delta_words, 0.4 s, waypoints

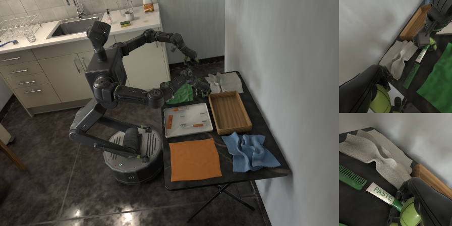R 89 1030 1291, 0 100 0, 100 0 -1, 11, tips 17 26 107, 18 61 108, 6 43 74, -10 40 66, -22 39 59. L 27 915 1508, 0 100 1, -91 0 42, 23, tips 16 -21 106, 17 -73 108, 6 -43 74, -10 -40 66, -22 -39 60. Base. Camera 1029, -10 66 74, 99 15 0

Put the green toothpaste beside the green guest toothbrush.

R right 0 close 2t500499500i501492500m500500500r500500500l500500500 L tipaway 0 open 1t500501500i500501500m500500500r500500500l500500500 B500500500
